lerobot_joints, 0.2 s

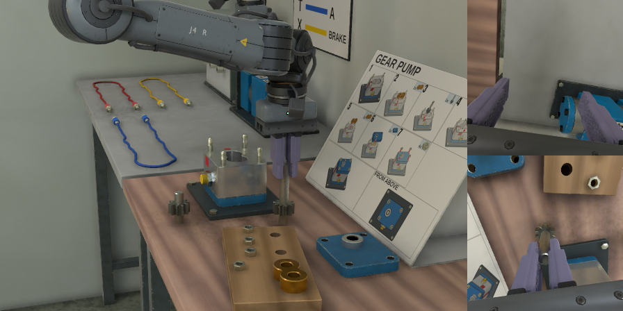R joints -1 6 -11 83 -34 -79 -45, 390 -177 101, 0 0 -100, -100 0 0, 15. L joints 8 0 6 90 -3 -98 -2, 479 282 215, 0 0 -100, 0 100 0, 94. Torso joints 745. Base. Camera -37 -1259 500, 28 91 -31, 96 -29 0
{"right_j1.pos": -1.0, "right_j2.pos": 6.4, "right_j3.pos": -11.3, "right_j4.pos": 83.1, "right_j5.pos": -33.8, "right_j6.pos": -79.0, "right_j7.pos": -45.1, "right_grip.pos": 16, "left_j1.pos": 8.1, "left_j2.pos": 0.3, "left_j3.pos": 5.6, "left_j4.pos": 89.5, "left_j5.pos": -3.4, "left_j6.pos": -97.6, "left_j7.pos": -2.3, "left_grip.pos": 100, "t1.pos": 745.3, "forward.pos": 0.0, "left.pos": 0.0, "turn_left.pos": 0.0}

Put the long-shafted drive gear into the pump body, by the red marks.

{"right_j1.pos": -2.1, "right_j2.pos": 4.6, "right_j3.pos": -8.6, "right_j4.pos": 86.9, "right_j5.pos": -36.0, "right_j6.pos": -82.7, "right_j7.pos": -45.4, "right_grip.pos": 0, "left_j1.pos": 8.1, "left_j2.pos": 0.3, "left_j3.pos": 5.6, "left_j4.pos": 89.5, "left_j5.pos": -3.4, "left_j6.pos": -97.5, "left_j7.pos": -2.3, "left_grip.pos": 100, "t1.pos": 745.4, "forward.pos": -0.2, "left.pos": -0.2, "turn_left.pos": 0.0}
